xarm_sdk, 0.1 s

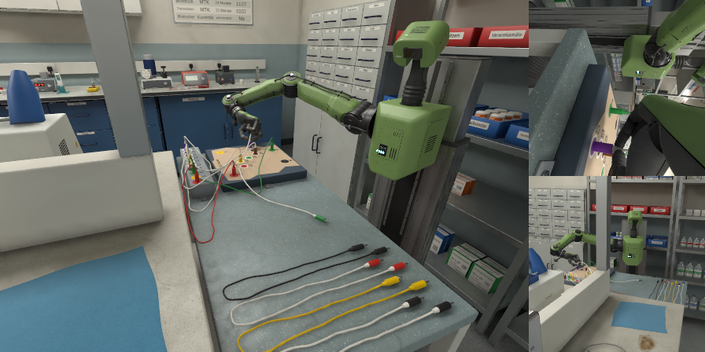R 423 -409 60, 55 64 -53, -72 69 9, 0, tips 16 38 106, 19 54 108, 6 44 65, -10 42 58. Base. Camera 956 455 411, -51 -73 -45, -82 57 1
arm.set_servo_cartesian([423.0, -408.9, 60.1, 170.8, 57.4, -141.6])
arm.set_gripper_position(0)
arm.move_thumb(15.7, 37.8, 105.9)
arm.move_index(18.8, 54.3, 107.6)
arm.move_middle(6.2, 44.1, 65.2)
arm.move_ring(-9.9, 41.9, 58.2)
base.move(0.0, 0.0, 0.0)

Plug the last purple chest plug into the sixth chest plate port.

arm.set_servo_cartesian([422.0, -410.4, 61.6, 170.7, 57.7, -141.3])
arm.set_gripper_position(47)
arm.move_thumb(17.7, 31.8, 105.9)
arm.move_index(17.9, 61.5, 107.9)
arm.move_middle(6.2, 43.1, 73.2)
arm.move_ring(-9.9, 39.9, 65.2)
